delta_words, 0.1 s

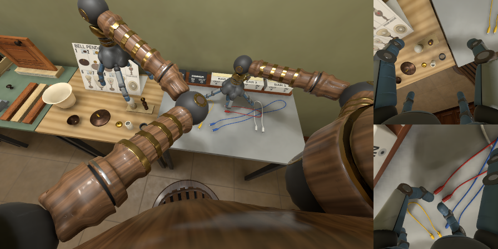R 251 753 562, -1 100 0, -16 0 -99, 18, tips 0 -19 163, 146 0 158, 0 19 163, -146 0 158. L -277 513 514, 0 100 0, 98 0 18, 195, tips 0 110 179, 110 0 179, 0 -110 179, -110 0 179. Base. Camera 800, 0 88 47, 100 0 0

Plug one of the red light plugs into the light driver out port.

R right 21 down 18 near 5 cw 2 tipleft 1 open 1t500500500i500500500m500500500r500500500 L right 0 B500500500
